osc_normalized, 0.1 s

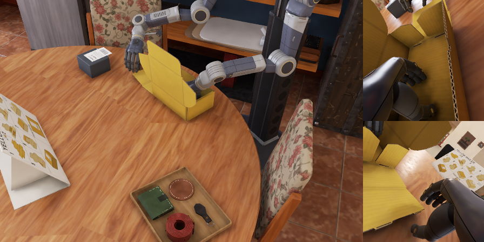R 565 -277 33, 27 32 -91, 58 70 42, 51, tips 15 14 124, 21 80 126, 4 80 125, -12 80 121, -27 82 109. L 476 50 17, 0 0 -100, -53 85 0, 52, tips 15 -13 124, 21 -80 126, 4 -80 125, -12 -81 121, -27 -84 109. Base. Camera 1182 1053 1038, -41 -61 -68, -84 54 2

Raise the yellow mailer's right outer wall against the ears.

[0.000, 0.015, -0.005, 0.022, -0.022, -0.028, -0.06, 0.000, 0.000, 0.000, 0.000, 0.000, 0.000, 0.000, 0.000, 0.000, 0.000, 0.000, 0.000, 0.000, 0.000, 0.000, 0.000, 0.000, 0.000, 0.000, 0.000, 0.000, -0.18, 0.000, 0.000, 0.000, 0.000, 0.000, 0.000, 0.000, 0.000, 0.000, 0.000, 0.000, 0.000, 0.000, 0.000, 0.000, 0.000, 0.000, 0.000]
